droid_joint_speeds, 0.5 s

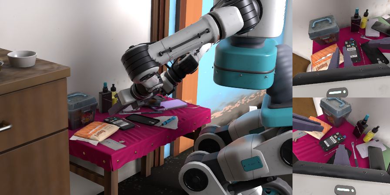R joints 44 39 -94 118 -7 -68 -96, 450 -87 64, 72 18 -67, 25 -97 1, 0. L joints 64 35 -110 108 -1 -48 -93, 498 33 75, 66 -39 -64, -51 -86 0, 14. Torso joints 88. Base. Camera -95 1618 706, 27 -91 -32, -96 -29 2

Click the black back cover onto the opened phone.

[-0.43, -0.54, 0.04, -0.06, -0.46, -1.11, 0.43, 0.66, 0.01, 0.02, 0.00, 0.01, 0.00, 0.01, 0.00, 0.89, 0.000, 0.000, 0.000, 0.000]
